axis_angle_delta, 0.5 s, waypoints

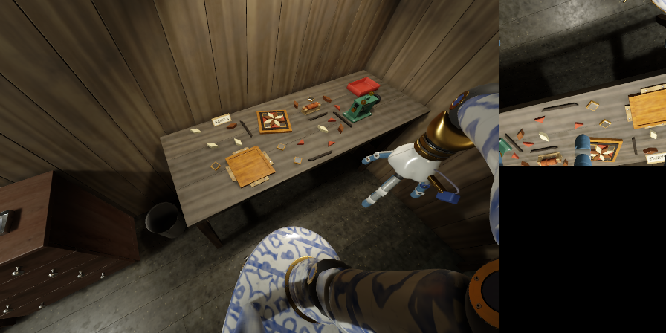R 342 -92 1157, 0 0 -100, 0 100 0, 142, tips 0 -82 147, 71 41 147, -71 41 147. Base. Camera 6 176 1583, 52 19 -83, 34 -94 0

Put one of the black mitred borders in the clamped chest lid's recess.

position: 0.0 -0.1 0.0
base: 4.0 -4.5 6.0
